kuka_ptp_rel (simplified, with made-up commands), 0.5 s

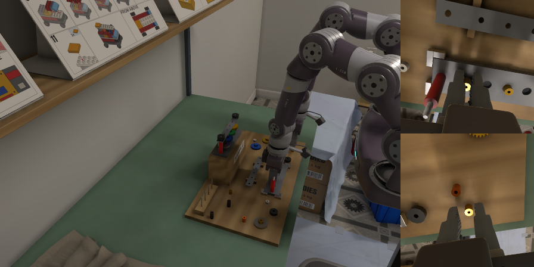R joints 0 26 42 106 2 6 -3, 353 -189 52, 0 0 -100, 2 -100 0, 21. L joints -24 39 27 104 -2 10 27, 375 52 43, 1 0 -100, 2 -100 0, 11. Torso joints 747. Base. Camera 253 937 789, 34 -77 -54, -91 -40 -1

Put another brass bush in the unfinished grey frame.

L: PTP_REL {A1 -0.11, A2 -0.40, A3 -0.04, A4 0.27, A5 0.09, A6 0.16, A7 0.02}
L: GRIP(0.0)
